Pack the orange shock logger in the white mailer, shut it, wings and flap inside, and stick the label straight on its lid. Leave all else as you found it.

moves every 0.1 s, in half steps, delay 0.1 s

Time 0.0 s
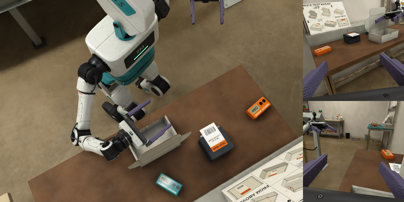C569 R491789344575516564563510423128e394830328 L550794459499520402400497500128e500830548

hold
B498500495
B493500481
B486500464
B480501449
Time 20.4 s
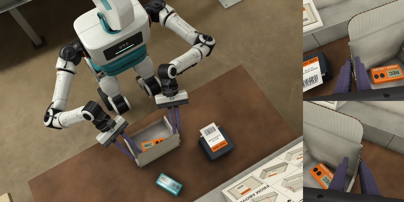C569 R466792300559561447433499426026e371801342 L506792322514561422401500483028e542785423

R497512540 L469512526
R490520545e483520507 L465518534
R486526543 L466526536
R486532541 L468530536
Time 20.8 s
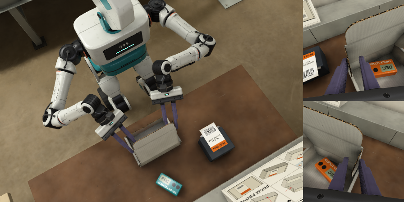C569 R463794307559561447433499426026e367804343 L502795328514561422402500482028e544787424

R487536539 L471536533
R490540536 L474540530
R492544530501496498500 L475544526500504500500
R493546526500496497500 L479546521497504500500
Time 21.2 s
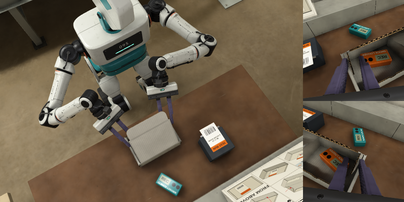C569 R459802314559560446433499426026e360808346 L498802335514560421402501483028e546791426

R497542519494496489500 L484542512489504498500
R501534514488498484500 L488536508480504499500
R501528511488498484500 L488530505480504499500
R503520508488496487500 L489522504483504498500
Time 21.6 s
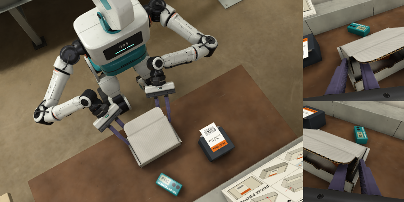C569 R458809317564550442433500426026e350814352 L496809338515549414401500483028e548799430

R505512507 L490514502490502499500
hold
hold
hold
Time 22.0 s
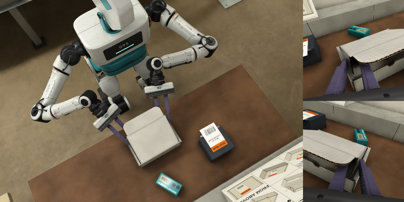C569 R458810317566546441433499425026e348816354 L496810338516545412402500482028e549801431

R502498501502498501500 L497500500504504501500
R500494500505498504500 L499496502509504502500
R497490497508496507500 L503492503510504501500
R495488496508498507500 L505490504510502501500
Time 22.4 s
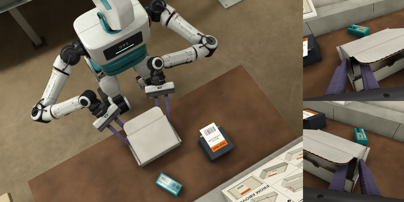C569 R457809317565549443434500425025e349814353 L496809338514549414401500484027e549799431

R487486502506498505500 L505486512509502502500
R478482510503498505497 L504482522507502501500
R464470519502494504500 L502480531505504497500
R454462529502486504488 L501484533508506491500
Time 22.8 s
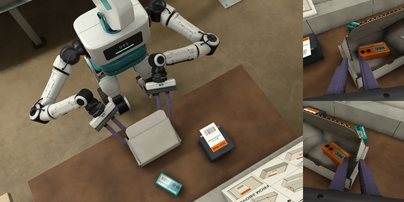C569 R453804319565553446436500423024e346810353 L497805343513554417401501485027e550796432

R446458538503470505500 L504500522514514481500
R453456541503458505496 L506512508521520473500
R487448539503454505500 L507518501523522470500
R526446534503452505500 L507516501521520473500
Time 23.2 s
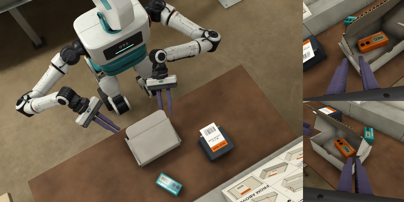C569 R444794328575557465458499409007e336803358 L498806346513562423402520500027e551791433

R564450527503454505500 L507514501516516479500
R584452523502460504500 L504510501510510485500
R592454522499462504500 L503504500507504492500
R592454522499464504493
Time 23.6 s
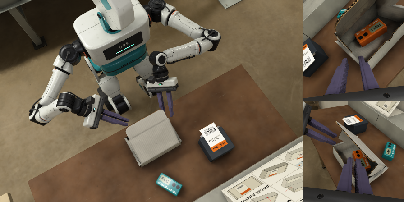C569 R463782334579561494493499400007e359800345 L499809346515567428406531510027e550788432

R591454521499464504500
R591454521500464503500
R589456519500464503500
R582458518500466503500
